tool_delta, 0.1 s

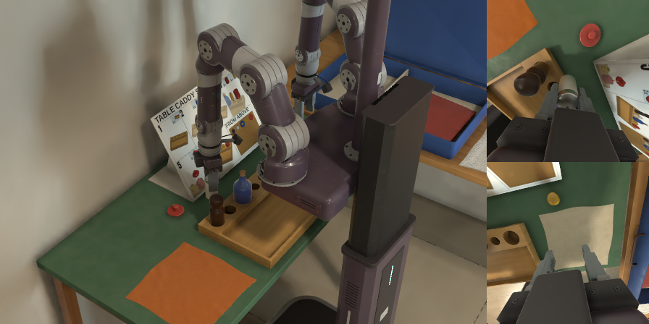R 192 1312 1904, 0 100 0, 59 0 81, 55. L -105 1367 1612, 0 100 -1, -28 0 96, 37. Base. Camera 2293, 0 62 78, 100 1 0

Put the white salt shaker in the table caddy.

R500500500 L470485505500499496463 B500500500
